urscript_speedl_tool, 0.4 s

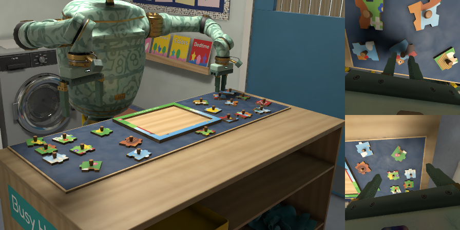R -237 359 1052, 0 100 0, -59 0 -81, 110. L 237 507 1799, 0 100 0, -74 0 -67, 29. Base. Camera 560, 1 34 94, 100 -3 0

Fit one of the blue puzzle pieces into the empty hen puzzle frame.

speedl(in_tool([0.000, 0.000, 0.000, 0.00, 0.00, 0.00]), a=5) # right
rq_move(0) # right
speedl(in_tool([0.002, 0.000, 0.045, 0.00, 0.00, 0.00]), a=5) # left
rq_move(189) # left
set_base([0.000, 0.000, 0.000])
